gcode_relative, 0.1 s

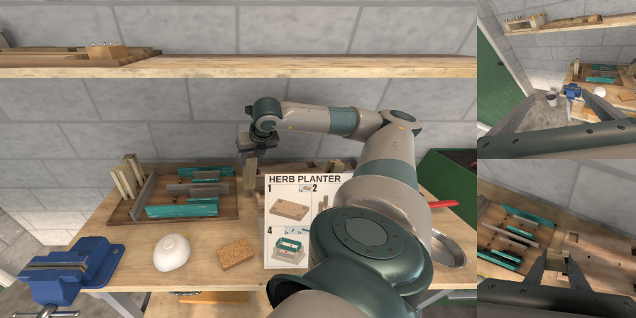R 449 -516 1083, 37 -23 -90, -54 -84 -1, 44. L 331 328 1397, 76 -34 -55, -42 -91 -2, 128. Base. Head -49 35. Camera 111 -67 1490, 54 -61 -57, -75 -66 0

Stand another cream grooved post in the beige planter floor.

T1 G91 G1 X-14.1 Y-8.8 Z-2.7 A0.0 B0.0 C-0.8 S33.7
